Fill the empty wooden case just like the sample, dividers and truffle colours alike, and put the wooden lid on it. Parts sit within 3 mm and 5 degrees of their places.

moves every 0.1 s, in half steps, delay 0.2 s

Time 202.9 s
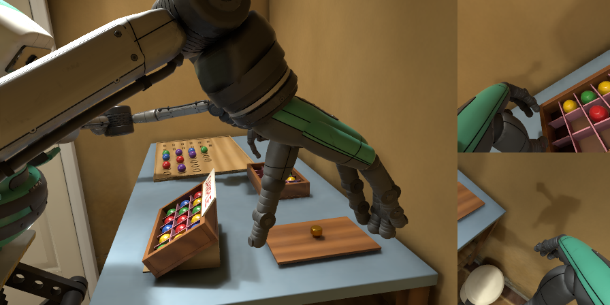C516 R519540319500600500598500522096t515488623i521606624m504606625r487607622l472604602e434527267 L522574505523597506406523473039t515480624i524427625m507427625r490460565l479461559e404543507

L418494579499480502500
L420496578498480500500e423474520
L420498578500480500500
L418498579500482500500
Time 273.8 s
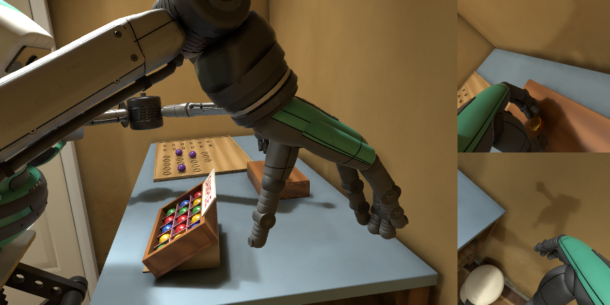C516 R519540319500600500598500522096t515488623i521606624m504606625r487607622l472604602e434527267 L531578479502600504467504406037t515479624i524427625m506427625r490460560l478460554e439534478

Lr500500502l500500502
Lr500500502
L500498500r500500502
L500496500r500500502l501500501
hold
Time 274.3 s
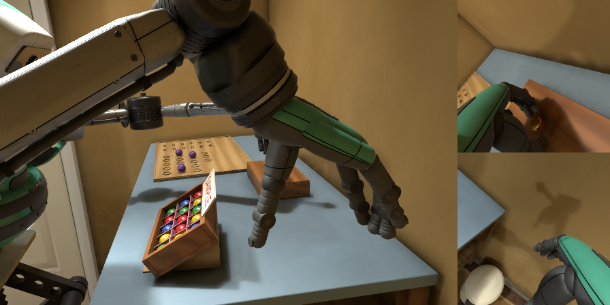C516 R519540319500600500598500522096t515488623i521606624m504606625r487607622l472604602e434527267 L531578479502600504467504406038t515480624i524427625m506427625r490460564l478460558e439533478

L498488500
L498476500l500501501
L498462500
L498454500e501472498
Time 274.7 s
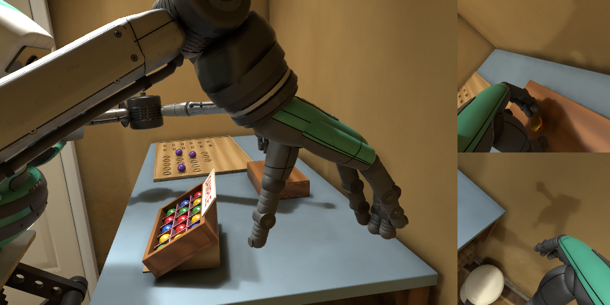C516 R519540319500600500598500522096t515488623i521606624m504606625r487607622l472604602e434527267 L531576479502600504467504406038t515480624i524427625m506427625r490460566l479460559e439533478

L491438498498500500500
L476420495496500501500
L457416492497500503500
L442426489497500503500
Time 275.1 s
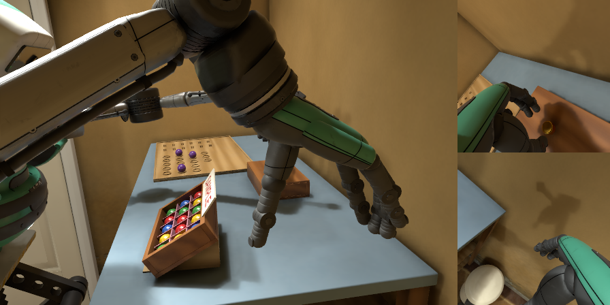C516 R519540319500600500598500522096t515488623i521606624m504606625r487607622l472604602e434526267 L529564478502600502467503406038t515480624i524427625m506427625r490460566l478461560e438527479

L440446488497500503500
L450462489497500503500
L468478493
hold
